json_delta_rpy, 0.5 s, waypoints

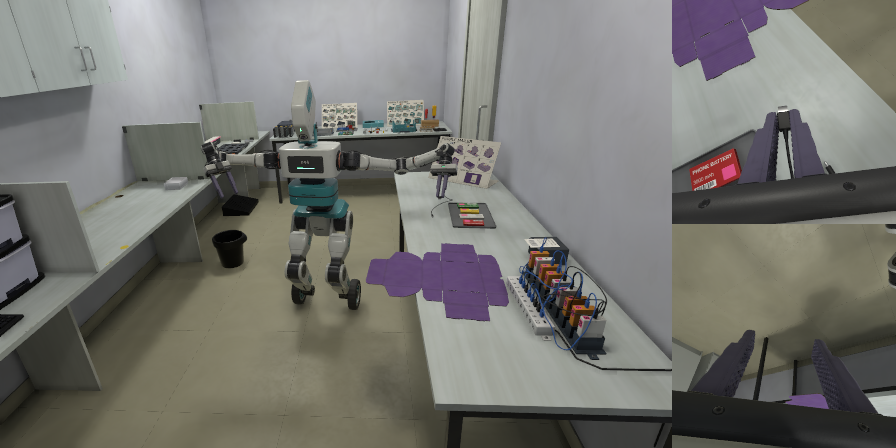R 427 -331 212, 33 47 -82, -82 57 0, 70. L 183 723 149, 68 -10 -73, -25 -96 -11, 15. Base. Camera 2152 694 860, -88 -24 -40, -24 97 -6

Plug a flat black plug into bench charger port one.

{"right": {"position": {"x": 0.1, "y": 0.2, "z": -0.1}, "rotation": {"roll": 0.0, "pitch": 0.0, "yaw": -0.2}}, "left": {"position": {"x": 144.7, "y": -40.6, "z": 35.3}, "rotation": {"roll": 14.1, "pitch": 5.0, "yaw": -25.4}, "grip": 0.00}, "base": {"forward": 0.5, "left": 0.0, "turn_left": 0.0}}
